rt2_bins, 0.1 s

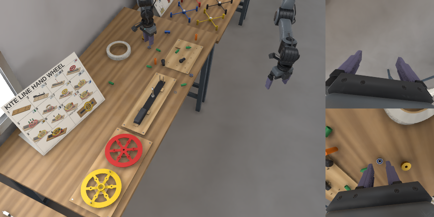R -93 -546 855, 1 0 -100, -92 -38 -1, 34. L 463 -18 860, 0 0 -100, 0 100 0, 94. Base. Camera 1255 -945 2097, -55 20 -81, 34 94 0

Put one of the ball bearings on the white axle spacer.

0 128 128 118 128 128 128 163 128 128 128 128 128 128 0 128 128 128
